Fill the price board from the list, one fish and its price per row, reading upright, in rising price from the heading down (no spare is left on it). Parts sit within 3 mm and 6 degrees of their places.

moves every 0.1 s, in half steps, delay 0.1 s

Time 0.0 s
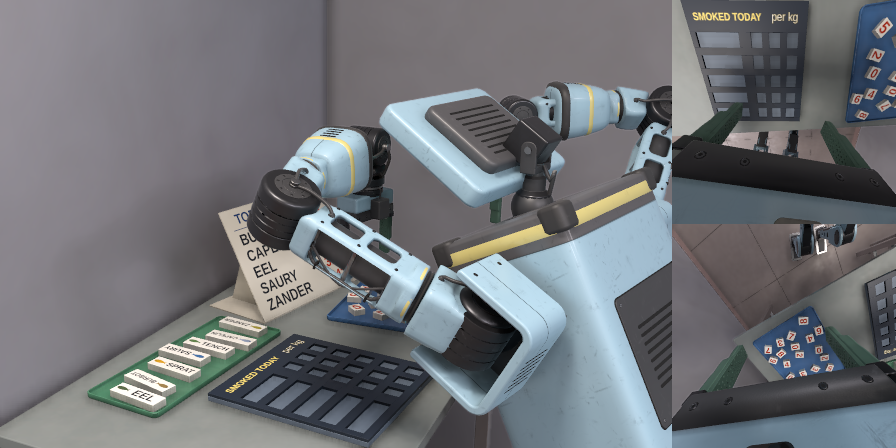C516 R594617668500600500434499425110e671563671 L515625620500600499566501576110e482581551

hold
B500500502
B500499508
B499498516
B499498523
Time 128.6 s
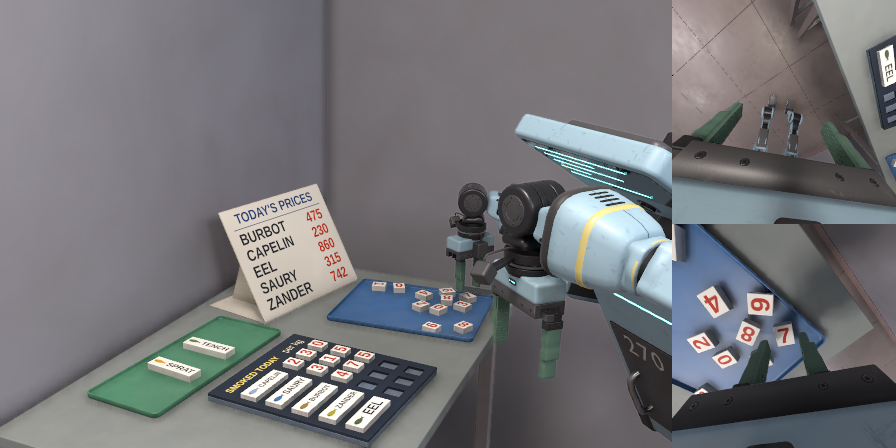C516 R583674713500600500585500553040e655635693 L566625512501600500466501594110e610581450

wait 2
R502512498500502500500
R502524496
R502524498500502502500
R500520500
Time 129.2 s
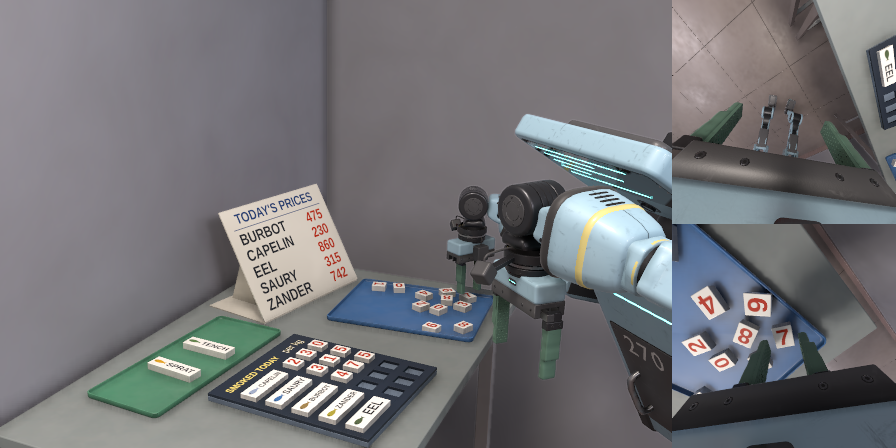C516 R583678712500600500585500552040e656636693 L566625512501600500466501594110e610581450

R500514500500502500500
R500510500
hold
hold
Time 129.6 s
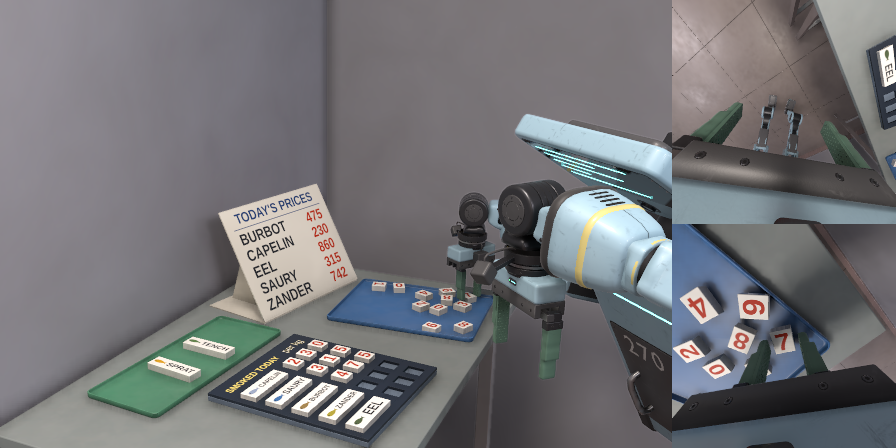C516 R583680712500600500586500551040e656637692 L566625512501600500466501594110e610581450

R500500500500500500481
hold
hold
hold
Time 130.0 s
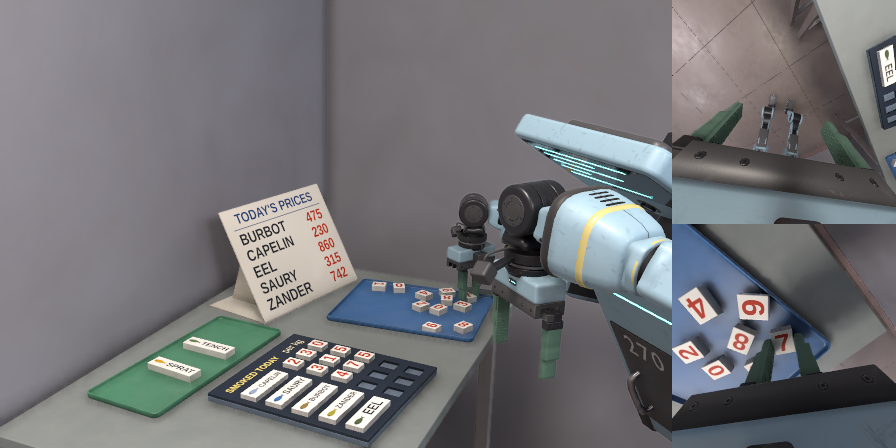C516 R583681712500600500586500551027e656637692 L566625512501600500466501594110e610581450

hold
hold
R500480500
R498462498
R492454483500498500500
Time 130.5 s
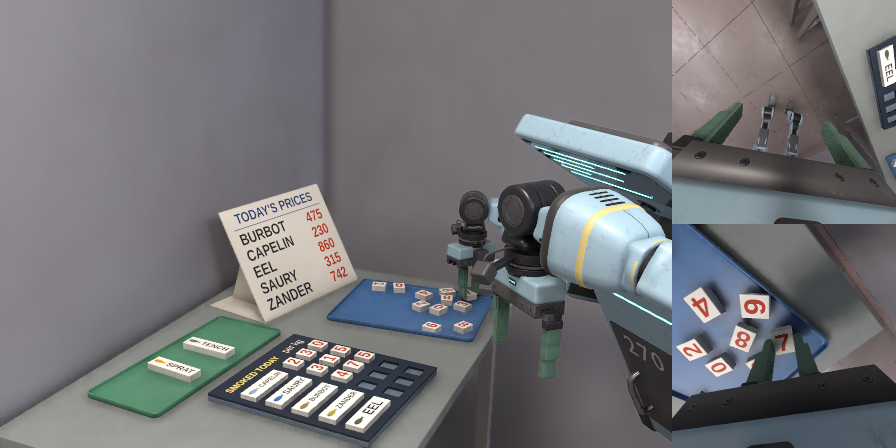C516 R583676712500600500586500551027e656636693 L566625512501600500466501594110e610581450

R482456466500494500500
R468464444500492500500
R457476422500490500500e464486514
R445488405500488500500
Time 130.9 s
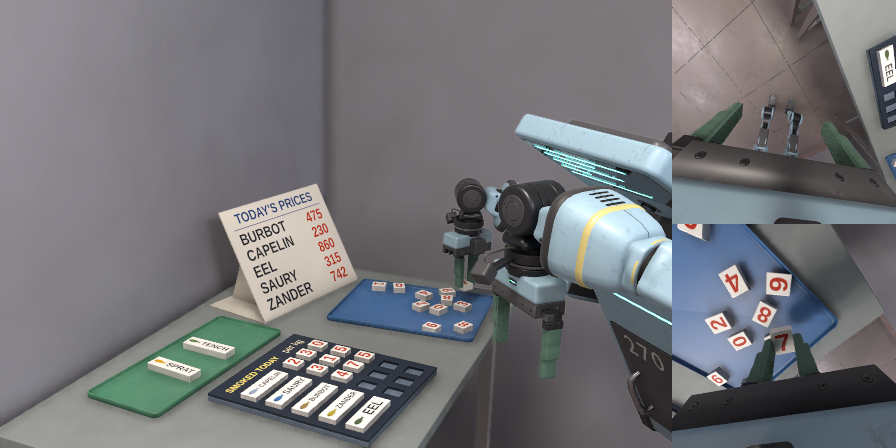C516 R577669701499600500583500556027e650633695 L567625512501600499466501594110e610581450

R440494394500486500500
R438498390500484500500
R436500390500484500500
R436500390498486500500
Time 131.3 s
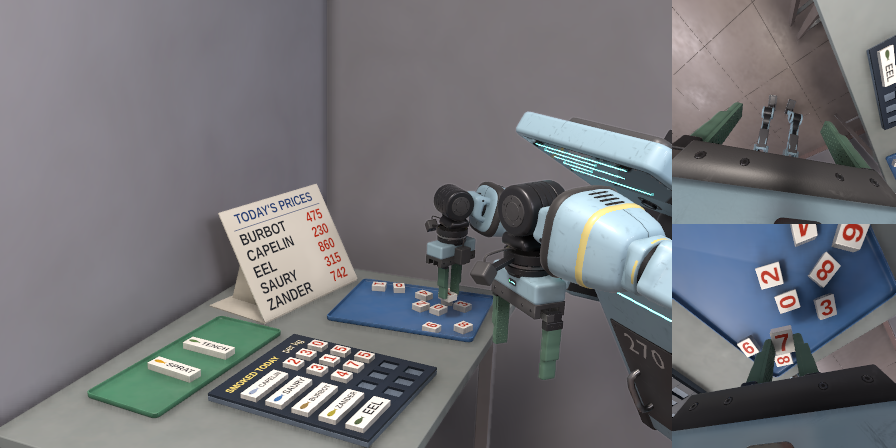C516 R563668677500600501576500565027e634630699 L567625512501600499466501594110e610581450

R438500390498486500500
R438500390498486500500
R438500390500486500500
R438500390500486500500
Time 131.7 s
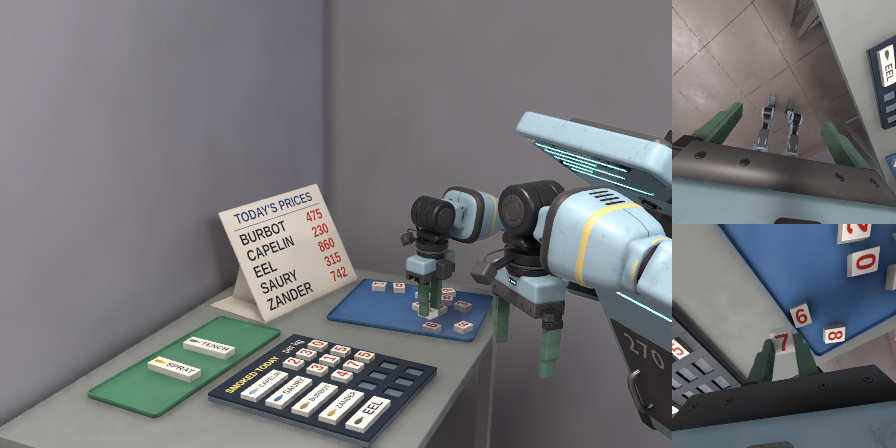C516 R549668653500600501569499573027e609624698 L567625512501600499466501594110e610581450

R438500388498484502500
R436500390498484502500
R436500390500486500500
R438502390500486500500e387464431
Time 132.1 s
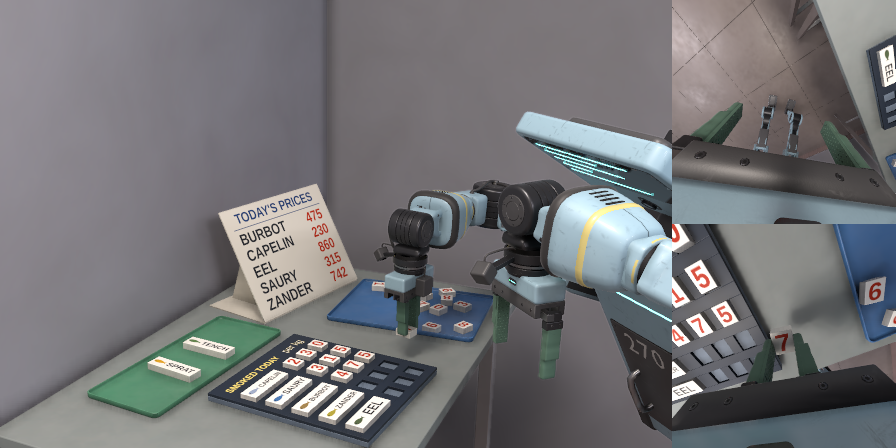C516 R535668629500600501560499580027e583613688 L567625512501600499466501594110e610581450

R438506392500486502500e398476424
R443512399498486502500e412484423
R448516409498488502500e426486425
R458520429498490502500e447494435
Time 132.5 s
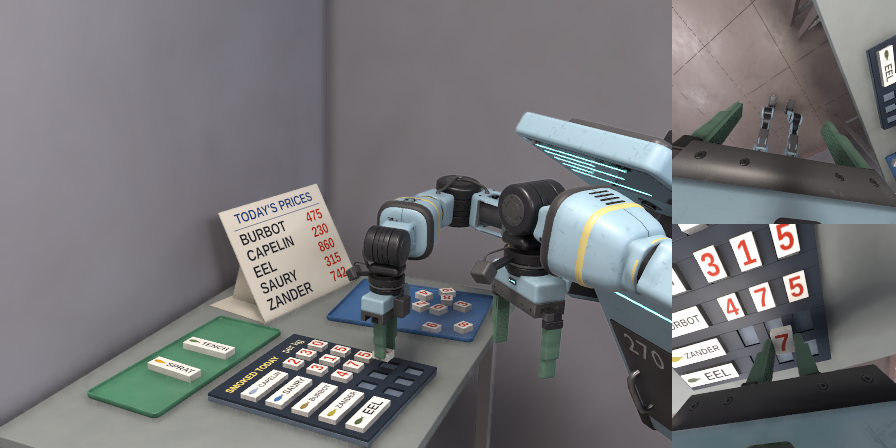C516 R523671607500600501552499586027e563609671 L566625512501600499466501594110e610581450

R468520448500492500500e461494451
R479514469500496500500e477492469
R488508482e488492482
R495504493e496496496
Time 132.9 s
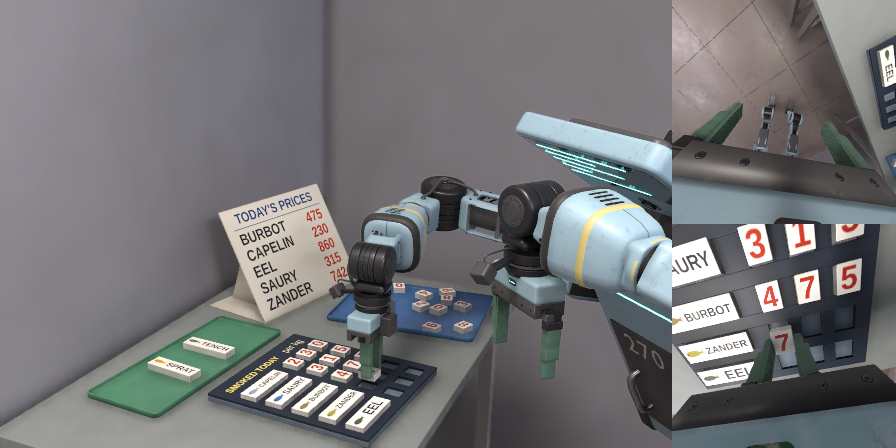C516 R518674599500600500549500587027e557608663 L566625512501600499466501594110e610581450

Re498498500
hold
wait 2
R498508502
R498516502
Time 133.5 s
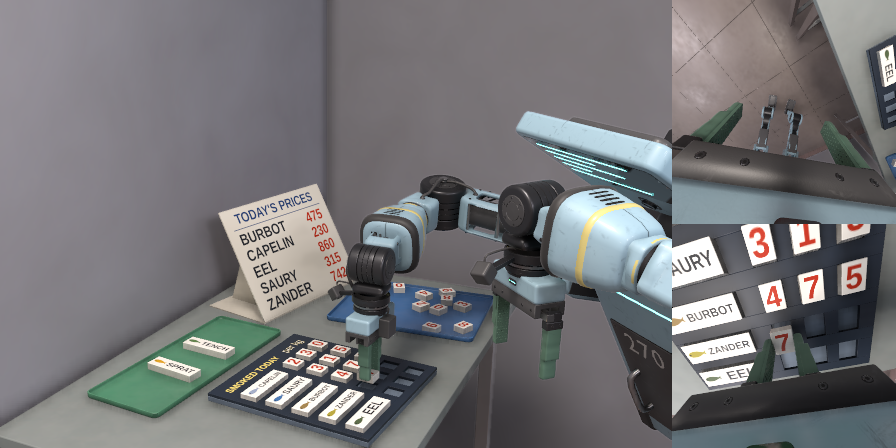C516 R518674598500600500549500587027e557608663 L567625512501600500466501594110e610581450

R498518502
R498514502
R500512500
R500510500
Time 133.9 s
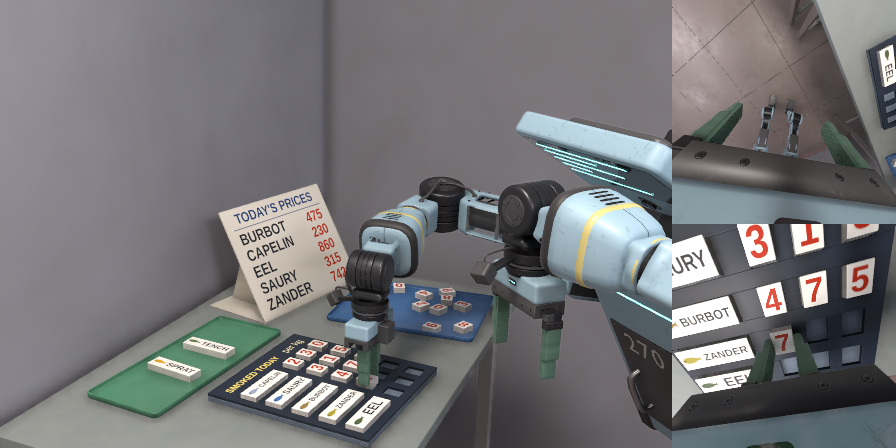C516 R517677599500600500549500587027e556608662 L567625512501600500466501594110e610581450

hold
hold
hold
R500502500500500502510
R500502500500500500507
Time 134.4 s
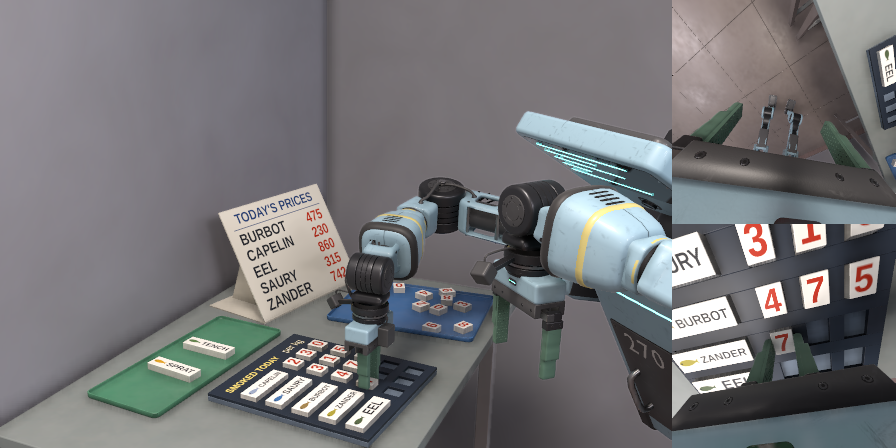C516 R517679599500600500549500587027e556609663 L567625512501600500466501594110e610581450

hold
R500500500500500500500
hold
R500498500
hold
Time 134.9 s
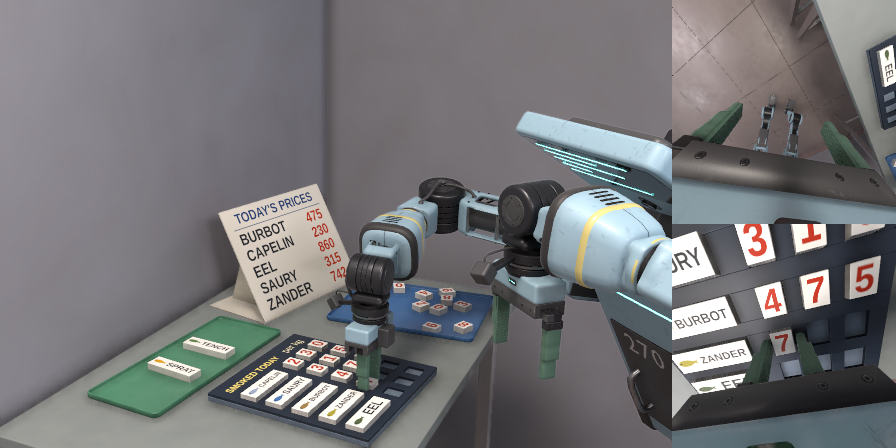C516 R517679599500600500549500587034e556609662 L567625512501600500466501594110e610581450

hold
hold
R500484500
R500468502500500500506
R504460515500502500500
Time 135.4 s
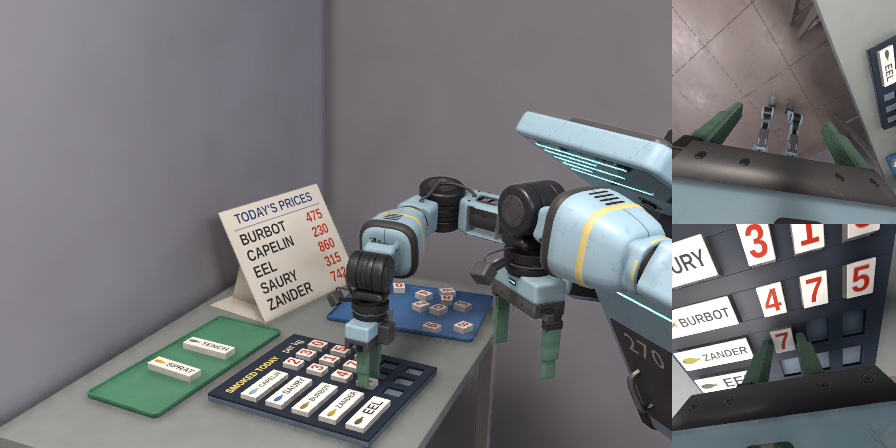C516 R517675599500600500549500587040e557607663 L566625512501600500466501594110e610581450

R512462534
R521470561500504500500
R527482584500506500500
R533490600500508500500
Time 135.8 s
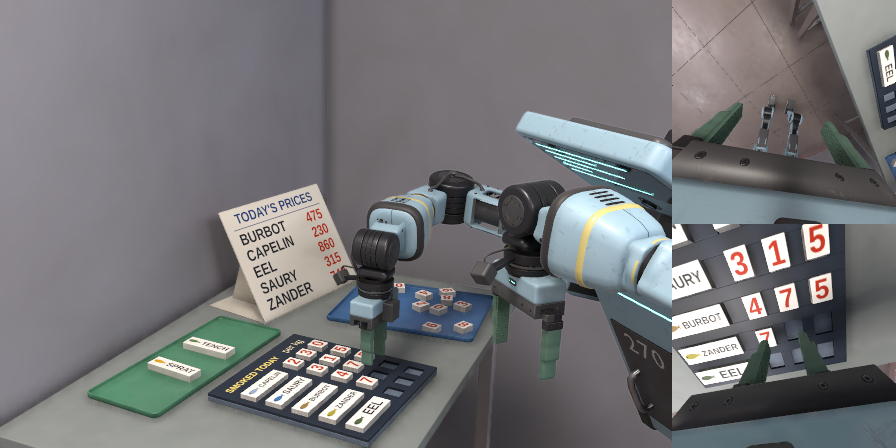C516 R520669608500600500551500586040e562606669 L566625512501600500466501594110e610581450

R535494611500508500500
R537498613500508498500
R537500613500508498500
R537500613500508500500
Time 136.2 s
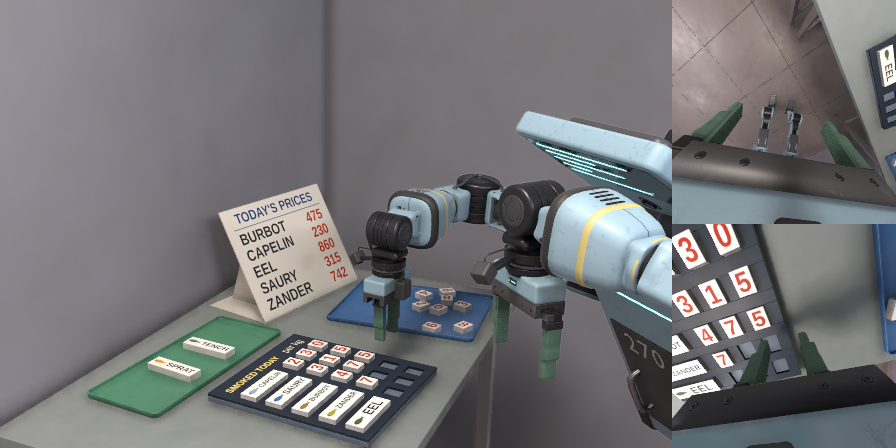C516 R528668632500600500556500583040e579611686 L567625512501600500466501594110e610581450

R537500615502508500500
R537500613502508500500
R535500613500508500500e587536528
R535500615500508498500
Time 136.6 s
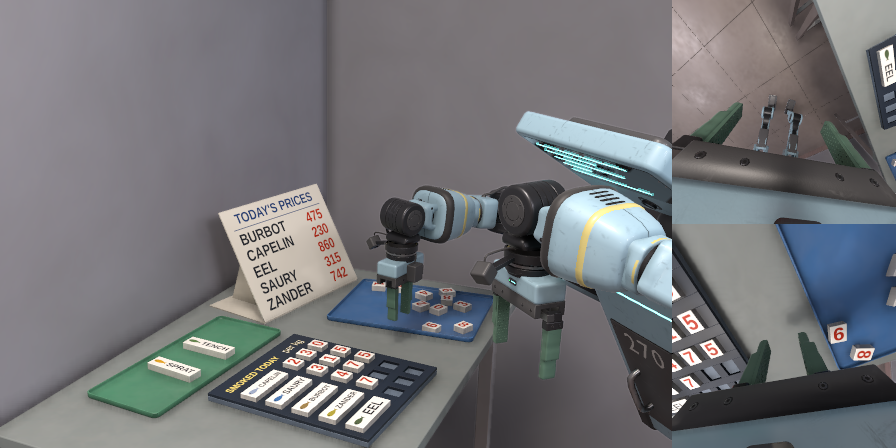C516 R538668660499600499562501579040e604623697 L566625512501600500466501594110e610581450

R537500615502508498500
R537500613502508500500
R537500613502508500500
R537504613500508500500e554512502
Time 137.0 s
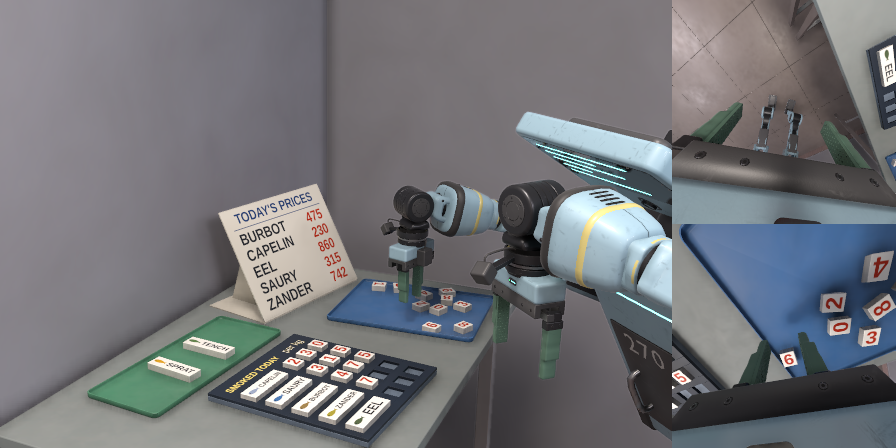C516 R546668685500600500566500575040e620630699 L567625512501600500466501594110e610581450

R535508611500508500500
R532512604502508500500
R530518592502508500500
R524520573
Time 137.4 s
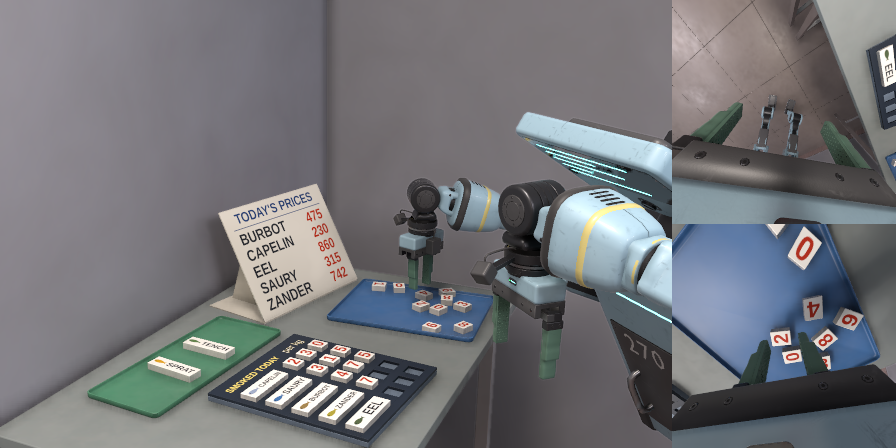C516 R553670706500600500570500571040e627631699 L567625512501600500466501594110e610581450

R516518554500504500500
R510516535
R506510519
R501504508
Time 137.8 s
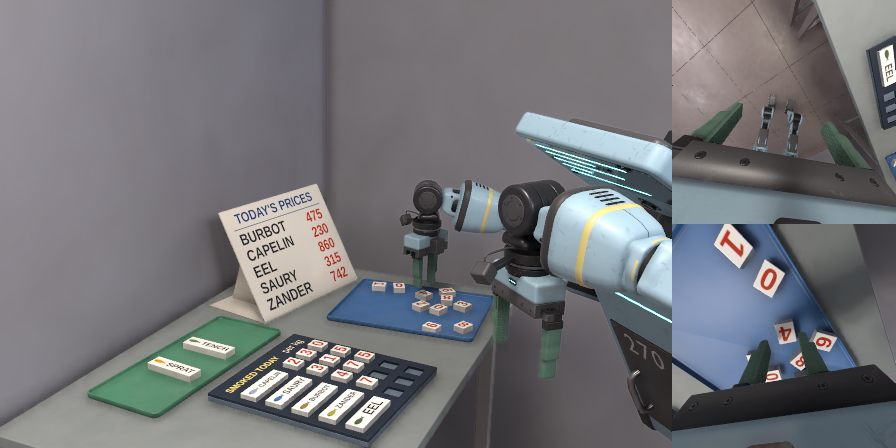C516 R557674717500600499572500569040e630632699 L566625512501600500466501594110e610581450

R500502502
hold
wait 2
R500512500500502500500
R498524500
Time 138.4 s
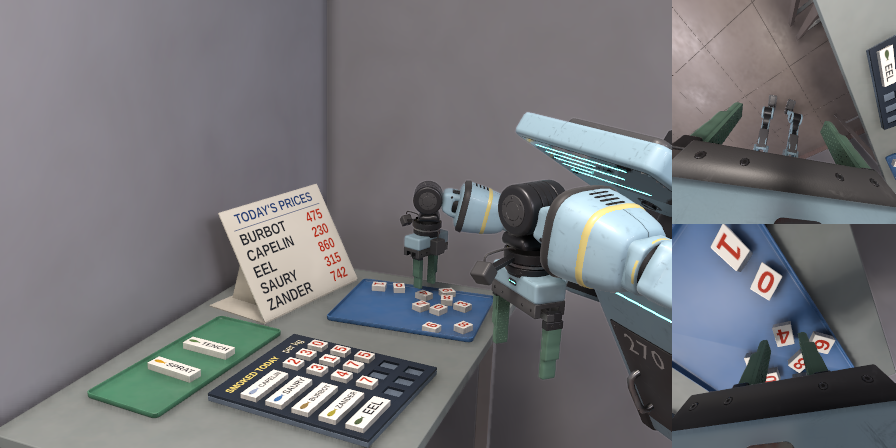C516 R557675717500600500572500569040e630633699 L566625512501600500466501594110e610581450

R498526500500502500500
R500522500
R500516500
R500508500
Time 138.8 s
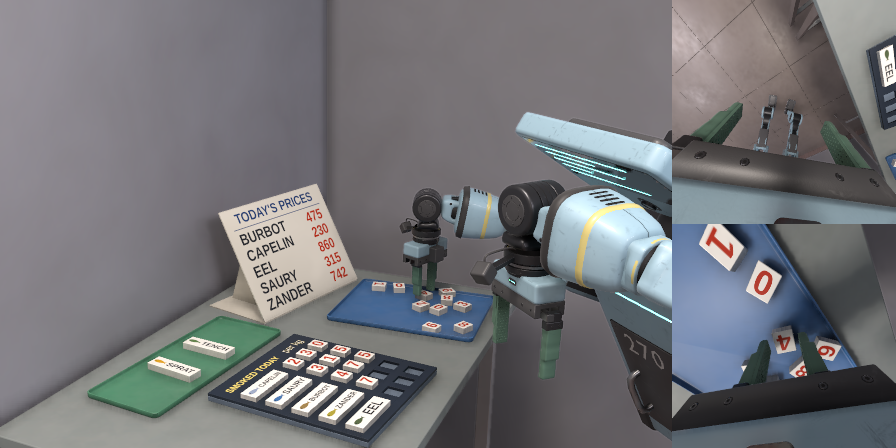C516 R557680717500600500573500568040e630634699 L566625512501600500466501594110e610581450

R500504500
hold
R500500500500500500481
hold
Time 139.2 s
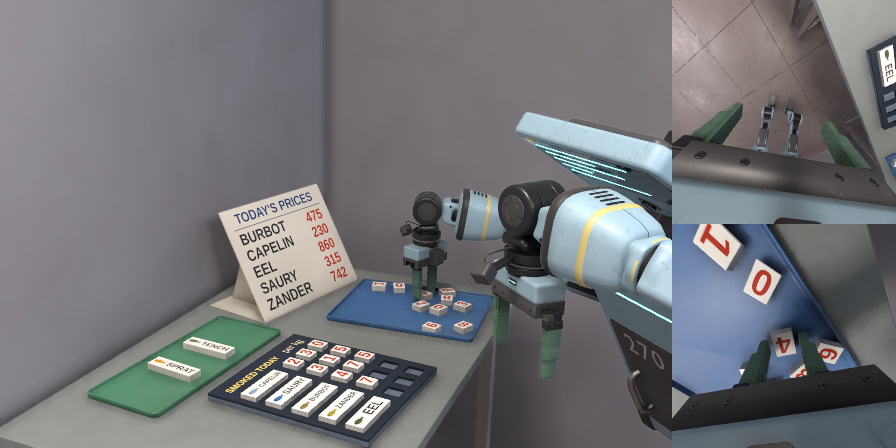C516 R557681717500600500573500568040e630634699 L566625512501600500466501594110e610581450

hold
hold
hold
hold
R500482500
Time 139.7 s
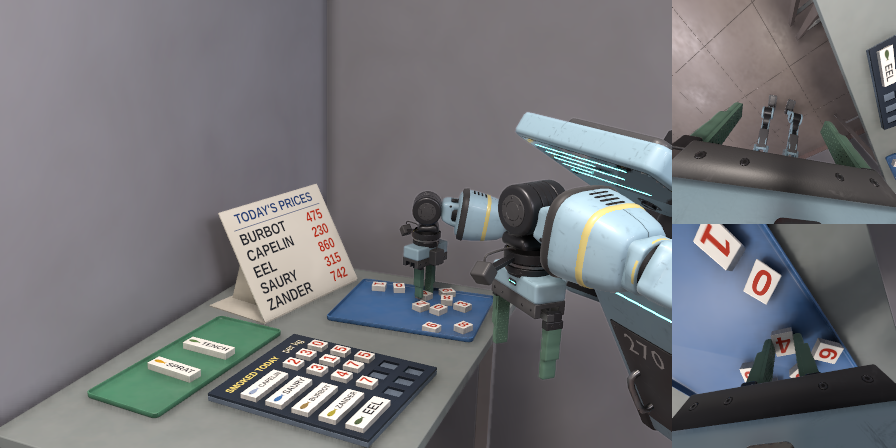C516 R557681717500600500573500568027e630634699 L566625512501600500466501594110e610581450

R500462498500502500500
R496454483500512500500
R488454464500526500500
R481464439500544500500e486488502
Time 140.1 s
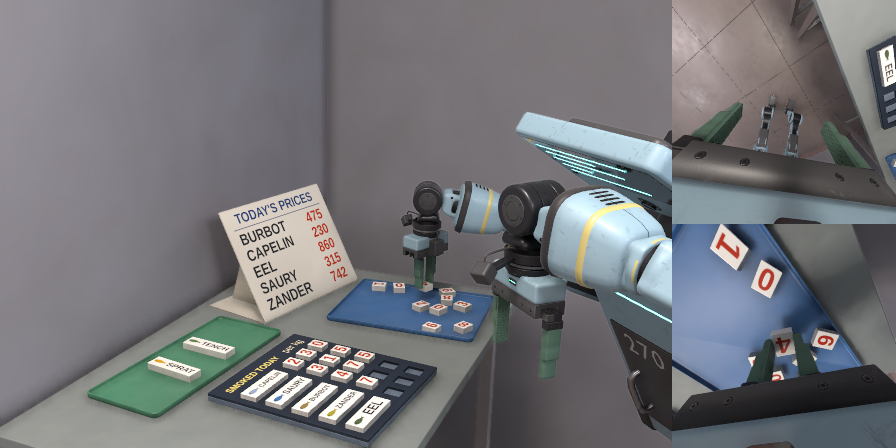C516 R555672713500600500579500561027e629633699 L567625512501600499466501594110e610581450

R475478419500560498500e485476504
R471488406500572498500e477478503
R469494402498576500500e468484502
R467498400498578500500e458492499
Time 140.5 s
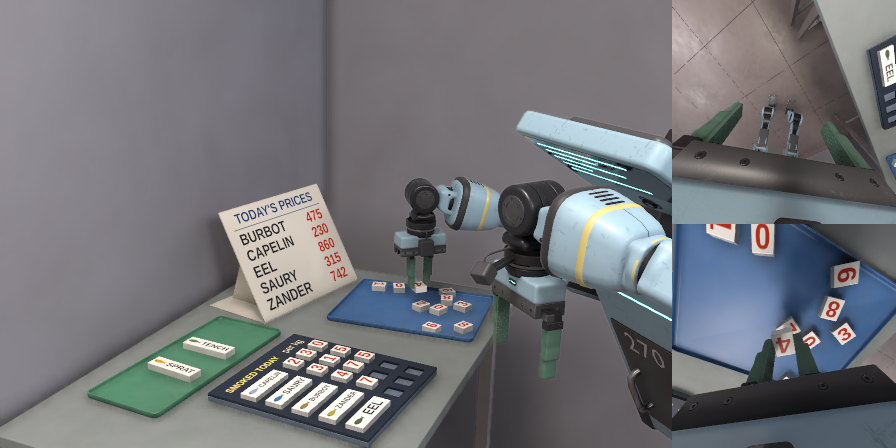C516 R549668694500600501599500515027e624628700 L566625512500600499466501594110e610581450

R469502400498578498500e452492498
R467498400500576500500e450482498
R471502400500578500500
R467498400498578502500
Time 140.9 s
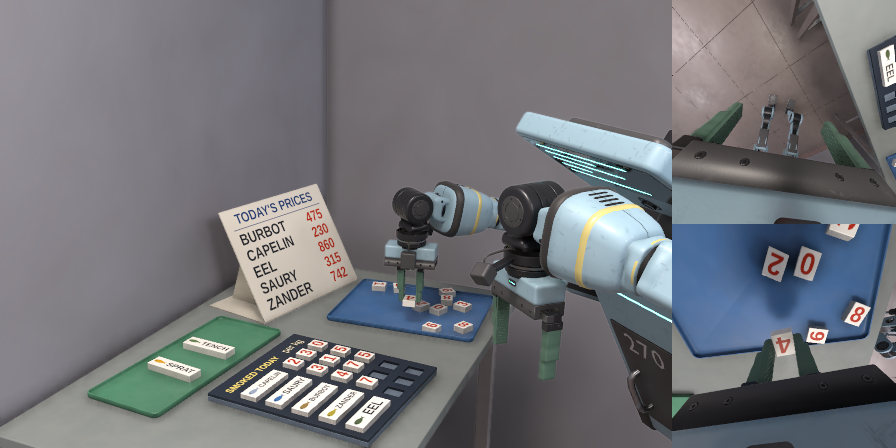C516 R542668672500600501591500458027e612625699 L566625512501600499466501594110e610581450

R469500400498578500500
R469500400498578500500
R468500398500578500500
R468500396500580500500
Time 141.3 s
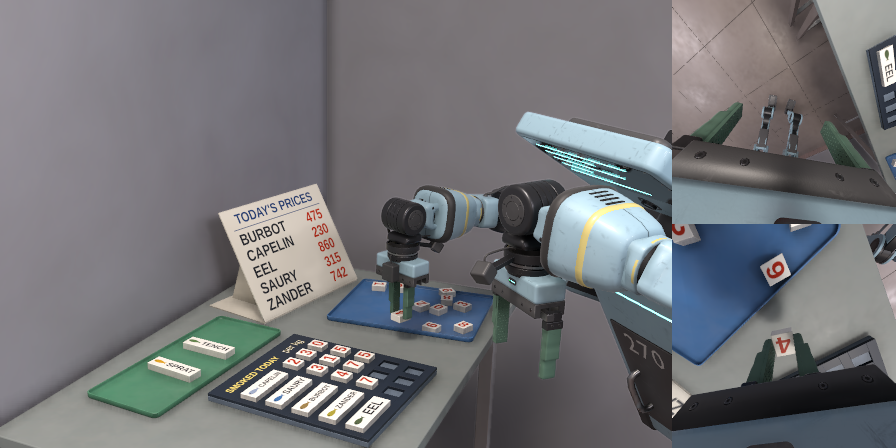C516 R535668649500600500553500415027e596619695 L566625512501600499466501594110e610581450

R466502393500582500500
R466504393498584500500
R466510395498582502500
R469514402498576502500
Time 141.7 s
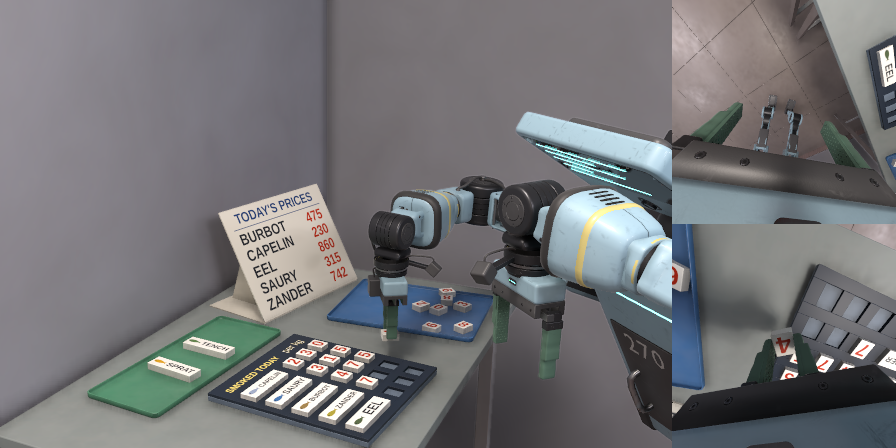C516 R529669629501600500501500400027e581613687 L566625512501600499466501594110e610581450

R474518414500566500500e434482444
R480518433500552500500e449496454
R485516456498536500500e469500470
R491510475498522502500
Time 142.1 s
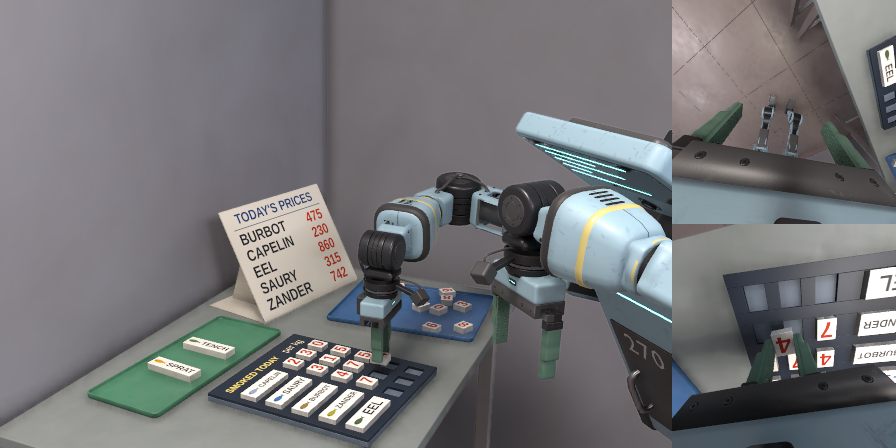C516 R523673611501600500456500410027e565608674 L566625512501600499466501594110e610581450

R497506488500510502500
R500504496
R500502500500500500500
hold
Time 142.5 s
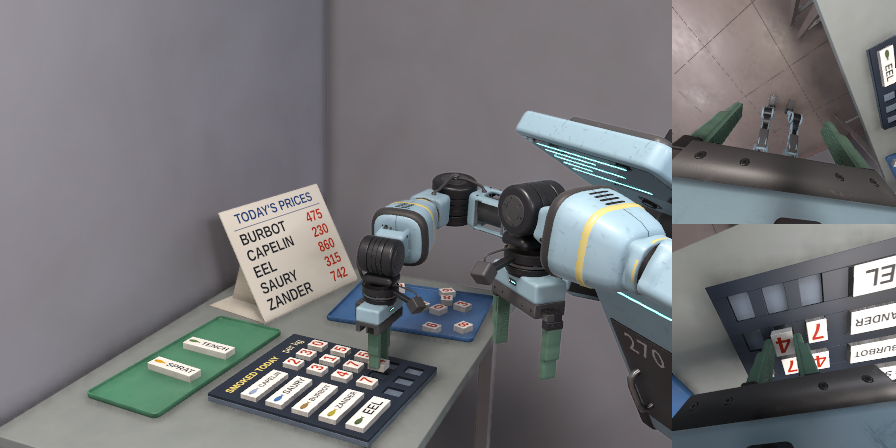C516 R522674610500600500452500412027e564608673 L566625512501600499466501594110e610581450

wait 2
R500508498
R500516498
R500518498
R500514500
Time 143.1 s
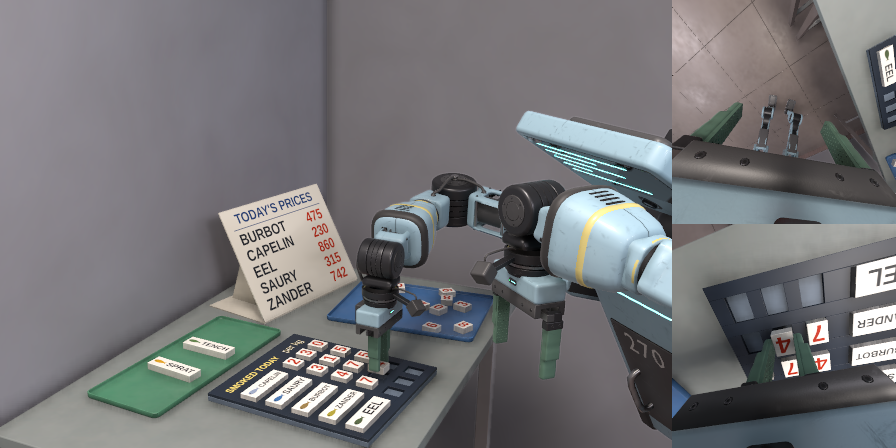C516 R522676609500600500452500412027e564609672 L566625512501600500466501594110e610581450

R500510500
R500508500
R500506500
hold
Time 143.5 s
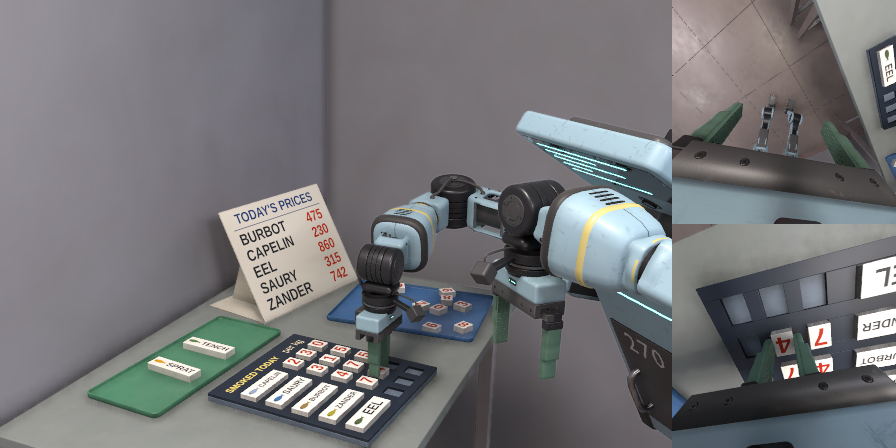C516 R523678609500600500452500412027e564609672 L566625512501600500466501594110e610581450

hold
R500500500500500500510
R500500500500500500507
hold
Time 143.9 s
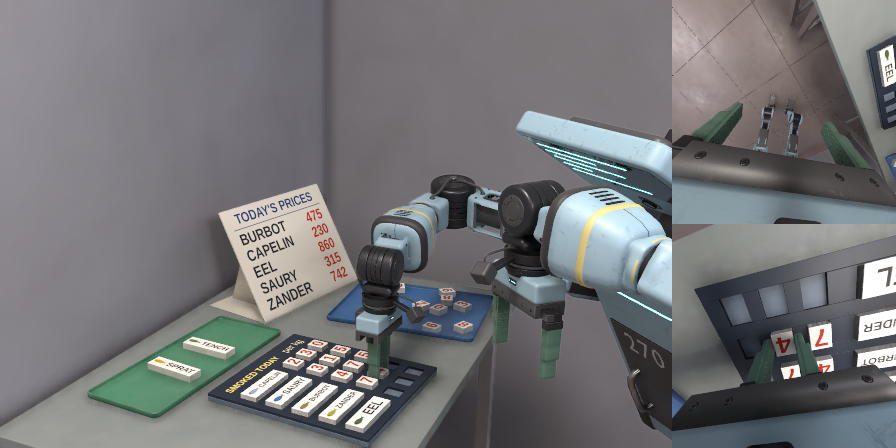C516 R523678609500600500452500412035e564609672 L566625512501600500466501594110e610581450

hold
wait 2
R500484500
R502470502500498500512
R506462515500488500500
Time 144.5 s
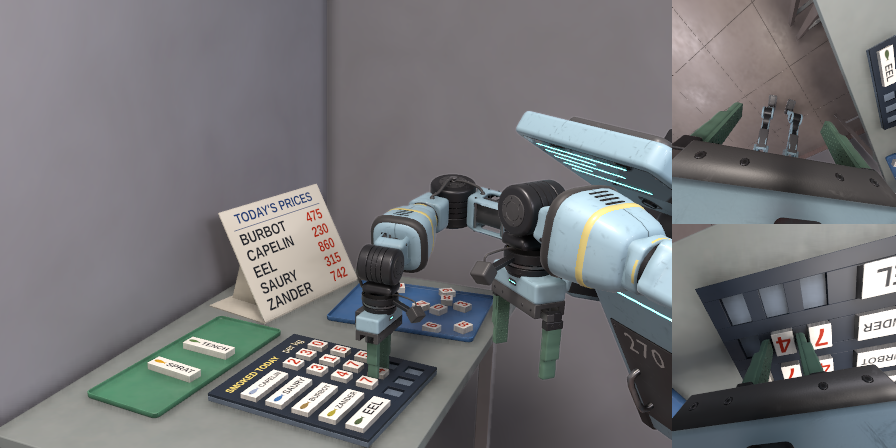C516 R522676609500600500452500412034e564608673 L566625512501600500466501594110e610581450

R510462533500472500500
R517470558500450500500
R527482578500432500500
R532490592500420500500
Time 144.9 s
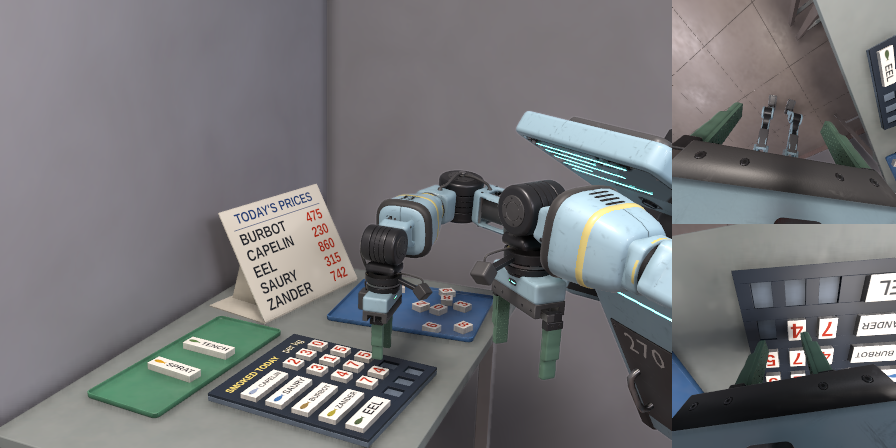C516 R526669619500600500478500402046e574609682 L566625512501600500466501594110e610581450

R533494598502414500500
R533498598502412498500
R531500596502414498500
R531500596502416500500
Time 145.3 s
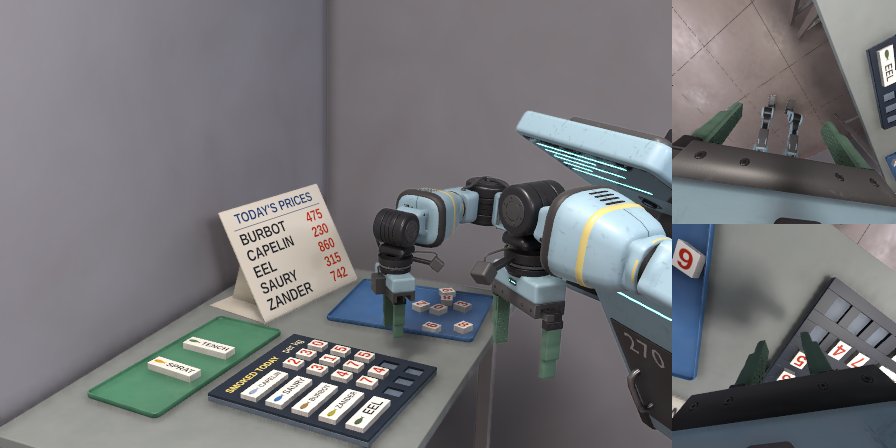C516 R533668640500600500541500409046e591617693 L567625512501600500466501594110e610581450

R531500594500416500500
R532500592500418500500e572532522
R530500592502418500500e567524516
R530500592502418500500
